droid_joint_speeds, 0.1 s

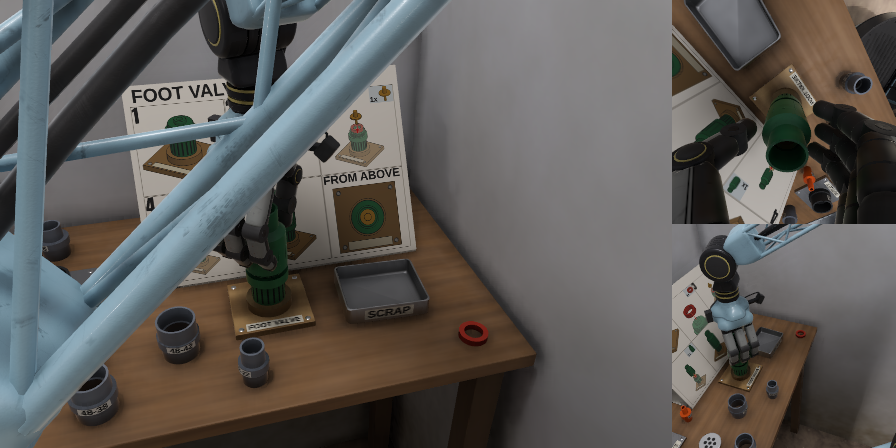R joints 30 50 72 118 -58 59 -123, 583 212 130, 1 0 -100, -97 -25 -1, 73, tips 0 -47 176, 30 43 178, 0 50 178, -30 43 177. Torso joints 471. Camera 163 -248 548, 65 53 -55, 63 -78 0

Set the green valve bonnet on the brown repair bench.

[-0.13, -0.27, -0.30, 0.00, 0.29, -0.26, 1.54, 0.53, 0.000, 0.000, 0.000, 0.000, 0.000, 0.000, 0.000, -0.018, 0.000, 0.000, 0.000, 0.000, -0.002]
